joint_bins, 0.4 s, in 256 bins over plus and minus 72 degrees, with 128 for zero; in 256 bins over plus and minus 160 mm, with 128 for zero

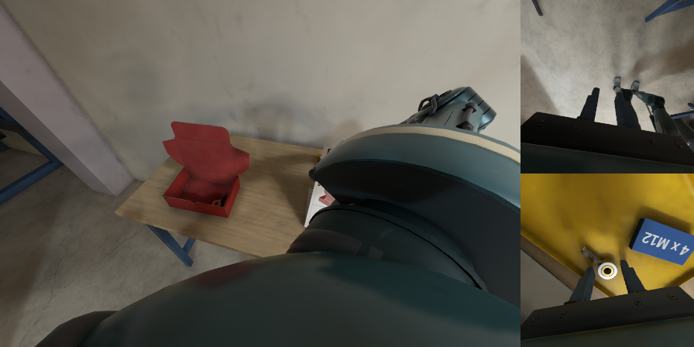R joints 76 94 -138 55 138 -44 -64, 131 -741 25, 0 -1 -100, 5 -100 1, 46. L joints 94 83 -109 128 81 -78 46, 324 337 173, 0 -1 -100, 0 -100 1, 29. Torso joints 474. Base. Head -46 46. Camera 85 -58 603, 48 -50 -72, -72 -69 0

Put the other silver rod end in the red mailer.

128 128 128 128 129 128 128 96 128 128 128 128 128 128 128 66 128 128 128 128 128 128
